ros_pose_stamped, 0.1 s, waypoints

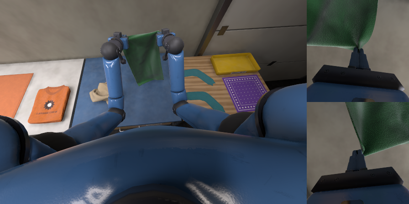R 693 -110 1266, 91 17 -37, -18 98 1, 4. L 691 105 1266, 91 -17 -37, 18 98 0, 5. Base. Head -6 67. Camera 87 -6 1679, 38 -4 -92, -11 -99 0
right_pose: {position: {x: 0.6926, y: -0.1100, z: 1.2665}, orientation: {x: -0.072, y: 0.825, z: 0.054, w: 0.558}}
right_gripper: {position: 0.0035}
left_pose: {position: {x: 0.6911, y: 0.1047, z: 1.2663}, orientation: {x: 0.076, y: 0.823, z: -0.053, w: 0.560}}
left_gripper: {position: 0.0047}
base: {forward: 0.0000, left: 0.0000, turn_left: 0.000}
head: {pan: -0.106, tilt: 1.174}

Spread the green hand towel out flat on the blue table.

right_pose: {position: {x: 0.7018, y: -0.1120, z: 1.2688}, orientation: {x: -0.070, y: 0.829, z: 0.049, w: 0.553}}
right_gripper: {position: 0.0000}
left_pose: {position: {x: 0.7012, y: 0.1053, z: 1.2680}, orientation: {x: 0.081, y: 0.830, z: -0.050, w: 0.550}}
left_gripper: {position: 0.0029}
base: {forward: 0.0001, left: -0.0004, turn_left: 0.000}
